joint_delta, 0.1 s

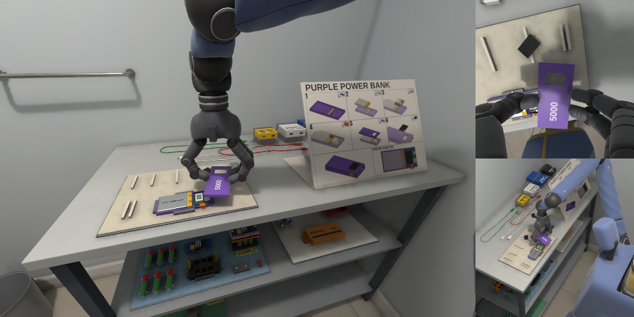R joints 148 29 -113 127 -65 43 -67, 521 -71 54, 0 -1 -100, -26 -96 1, 48, tips 0 -37 160, 15 34 160, -15 34 160. Torso joints 290. Base. Head -14 28. Camera 142 -25 314, 86 -21 -47, -24 -97 0

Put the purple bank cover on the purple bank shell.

R485481524494507499724485t500505498i500496499m500496499 B500500500
